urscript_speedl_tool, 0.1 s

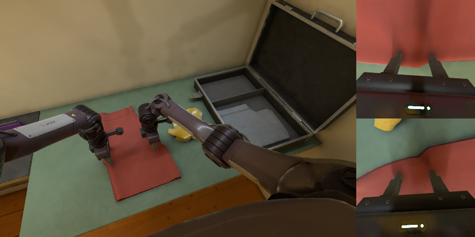R -116 727 423, 0 100 0, 34 0 -94, 59. L -310 728 352, 0 100 0, 33 0 -94, 58. Base. Head -20 52. Camera 760, 0 79 61, 100 0 0

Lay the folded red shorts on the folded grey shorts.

speedl(in_tool([0.010, 0.001, 0.041, 0.00, 0.00, 0.00]), a=5) # right
rq_move(118) # right
speedl(in_tool([0.003, -0.001, 0.031, 0.00, 0.00, 0.00]), a=5) # left
rq_move(120) # left
set_base([0.000, 0.000, 0.00])
set_head([0.00, 0.00])
